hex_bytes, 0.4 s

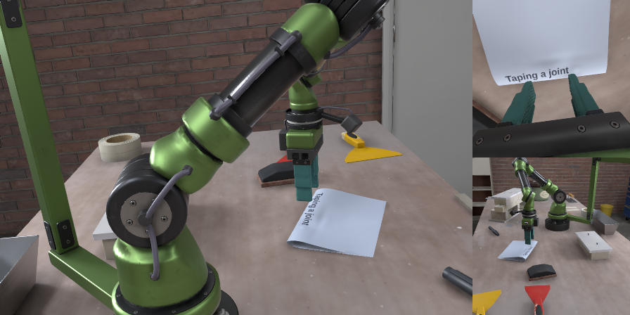R 102 355 804, 0 100 0, -34 0 -94, 52. Camera 424, -3 33 94, 100 10 0

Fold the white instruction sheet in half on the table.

7D980DA3B7FC7FF898713
